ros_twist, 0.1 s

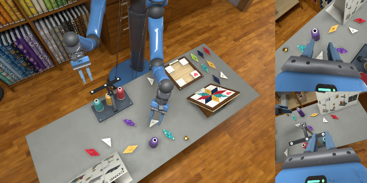R 713 77 1214, 47 55 -69, 76 -65 0, 28. L 724 495 1070, 64 7 -76, 3 -100 -6, 46. Base. Camera 1051 524 2005, -43 -19 -88, -42 91 1

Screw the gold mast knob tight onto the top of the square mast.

right_twist: {linear: {x: 0.078, y: -0.209, z: 0.025}, angular: {x: 0.01, y: 0.00, z: -0.31}}
right_gripper: {position: 0.028}
left_twist: {linear: {x: -0.041, y: 0.206, z: -0.103}, angular: {x: -0.02, y: -0.15, z: 0.42}}
left_gripper: {position: 0.046}
cmd_vel: {linear: {x: 0.000, y: 0.000}, angular: {z: 0.00}}
